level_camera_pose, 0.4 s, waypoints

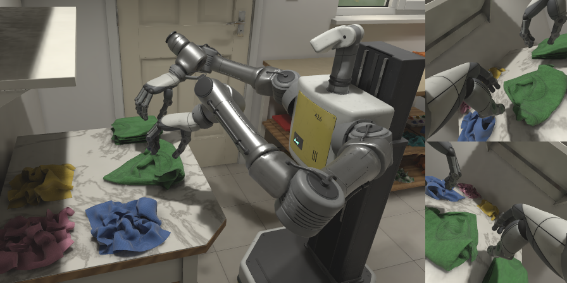R -169 522 1095, -22 96 -16, -80 -27 -53, 39, tips 14 23 134, 25 78 135, 7 79 135, -11 79 132. L -102 526 886, -26 96 5, 95 27 -15, 39, tips 14 -23 134, 25 -78 135, 6 -78 135, -11 -79 132. Base. Camera 1457, 2 49 87, 100 -5 0
R458630524478596484420473447039t500500500i500500500m500500500r500500500 L474631472474596505595527485039t500500500i500500500m500500500r500500500 B500500500

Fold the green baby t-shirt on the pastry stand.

R448630528488599494413486453039 L457630471486599502598514488038
